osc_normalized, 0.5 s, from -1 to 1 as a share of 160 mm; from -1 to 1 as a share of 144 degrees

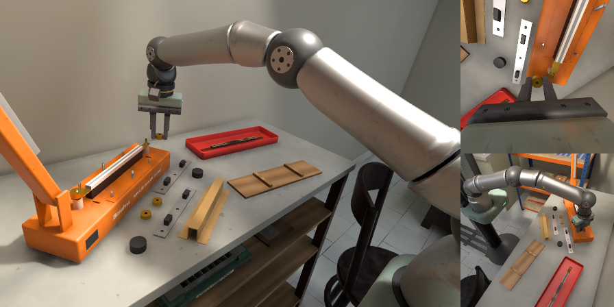R 756 63 119, 3 -1 -100, 62 79 1, 22. Base. Camera 107 484 465, 59 -67 -45, -70 -71 13

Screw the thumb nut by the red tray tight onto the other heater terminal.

[0.114, 0.169, 0.038, 0.000, -0.005, 0.102, 0.99, 0.000, 0.000, 0.000]
